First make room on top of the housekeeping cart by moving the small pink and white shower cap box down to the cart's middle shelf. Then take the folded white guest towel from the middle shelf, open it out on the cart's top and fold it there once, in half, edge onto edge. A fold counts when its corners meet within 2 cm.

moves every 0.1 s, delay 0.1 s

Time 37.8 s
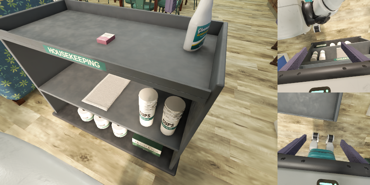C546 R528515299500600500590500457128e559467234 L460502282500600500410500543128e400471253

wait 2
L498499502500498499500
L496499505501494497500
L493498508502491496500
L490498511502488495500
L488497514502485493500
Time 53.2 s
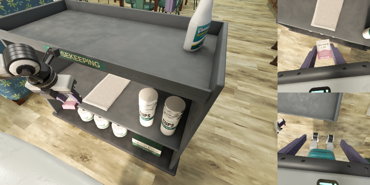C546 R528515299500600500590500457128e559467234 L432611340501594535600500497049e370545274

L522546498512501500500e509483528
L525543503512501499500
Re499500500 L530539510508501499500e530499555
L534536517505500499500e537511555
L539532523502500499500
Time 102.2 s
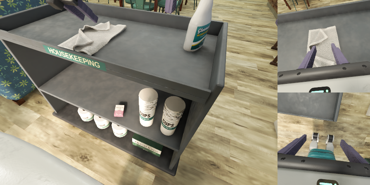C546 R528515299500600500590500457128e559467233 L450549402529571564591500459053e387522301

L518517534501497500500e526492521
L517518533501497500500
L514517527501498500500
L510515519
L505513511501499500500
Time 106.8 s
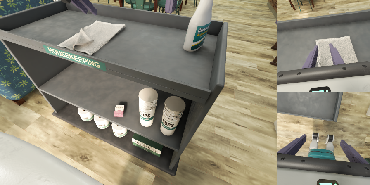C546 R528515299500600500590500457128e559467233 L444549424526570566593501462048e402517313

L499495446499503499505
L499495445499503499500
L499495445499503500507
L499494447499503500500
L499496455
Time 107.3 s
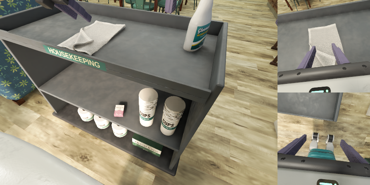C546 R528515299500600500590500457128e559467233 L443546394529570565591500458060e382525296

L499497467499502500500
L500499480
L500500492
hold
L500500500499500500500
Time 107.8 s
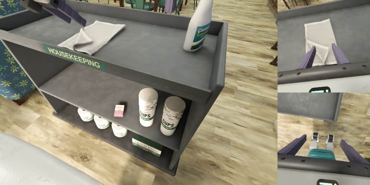C546 R528515299500600500590500457128e559467233 L443544382531570564590500457060e377531289

hold
hold
L504510504500500500494
L509521508500500500482
L512528511
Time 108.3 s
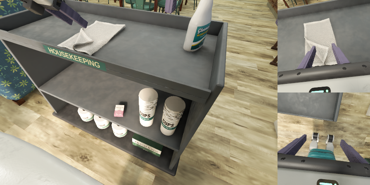C546 R528515299500600500590500457128e559467233 L444547383531571564590500457060e377531290

L512529512
L509526509
L506520506
L503516503
L500513501500500500486
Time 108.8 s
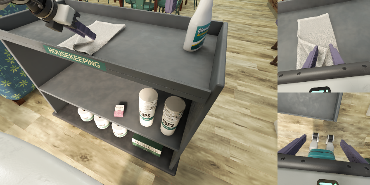C546 R528515299500600500590500457128e559467233 L449561388531571564590500457042e378531292

L497508501
L495502503500500500490
L493500503500500500490
L493500503500500500491
L494500503500500500491
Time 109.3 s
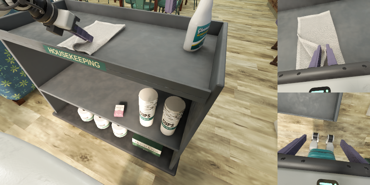C546 R528515299500600500590500457128e559467233 L447564389531571564590500457018e378532291

L494500503500500500491
L496500502
L499500501500500500495
hold
hold
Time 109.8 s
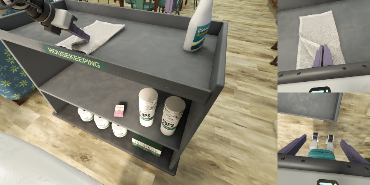C546 R528515299500600500590500457128e559467233 L445564390531571564590500457004e377532290

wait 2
L494488500
L487477500
L475473498
L464479497
L462499497
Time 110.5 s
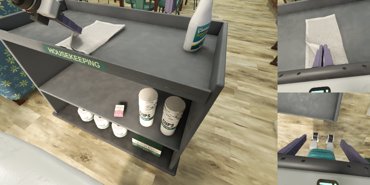C546 R528515299500600500590500457128e559467233 L437554389531571564590500457004e377533289

L467517497
Re500500499 L478524498e493515486
L488521499e496512491
L496511500
hold
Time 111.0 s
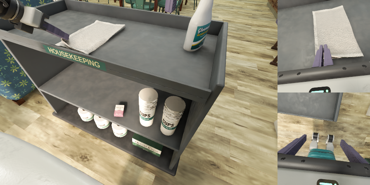C546 R528515299500600500590500457128e559467233 L424562388531570564590500456004e373539281

hold
L495495499
L491491499500500500514
L490493500
L491497503500500500532
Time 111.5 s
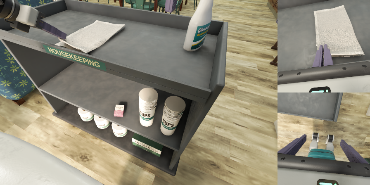C546 R528515299500600500590500457128e559467233 L421560388531570564590500456004e372540281

L491500504
L493498503
L494488502
L495478501
L492473501
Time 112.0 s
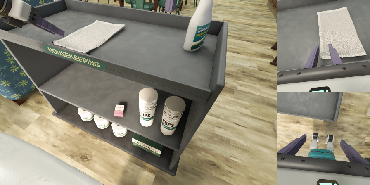C546 R528515299500600500590500457128e559467233 L417556389531570564590500456036e373539281

L487472501500501501524
L476472502499504501500
L467472504498506501540
L462473506497507501537
L463475506498506502525
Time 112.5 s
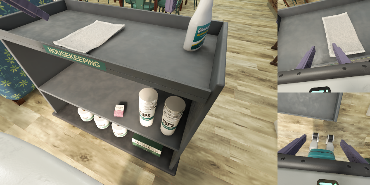C546 R528515299500600500590500457128e559467233 L405541391535572560587500450076e375534286

L470480504499505502500
L479486503499503501500e509482510
L489493502499501501500e505488504
hold
hold
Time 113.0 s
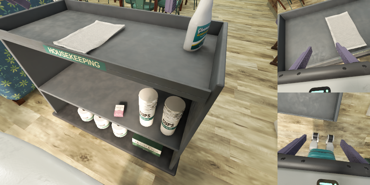C546 R528515299500600500590500457128e559467233 L393533392538574555583500444090e380524293

hold
hold
hold
hold
hold
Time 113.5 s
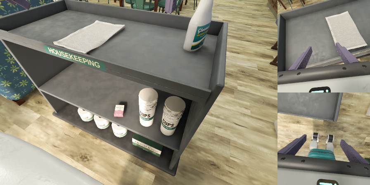C546 R528515299500600500590500457128e559467233 L393533392537574556583500444090e380524293

hold
hold
hold
hold
hold
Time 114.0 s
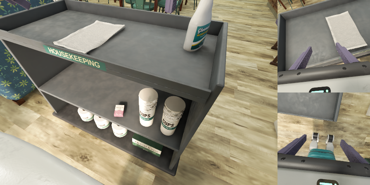C546 R528515299500600500590500457128e559467233 L393533392537574556583500444090e380524293

done
